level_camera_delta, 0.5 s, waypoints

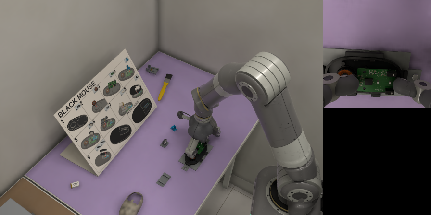R 148 1195 885, 0 100 0, 56 1 83, 45, tips 0 -37 158, 30 100 173, 0 32 160, -30 100 173. Base. Camera 1220, 0 74 68, 100 0 0

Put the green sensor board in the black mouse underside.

R500506500501500500485t500503499i500500500m500495498r500500500 B500500500
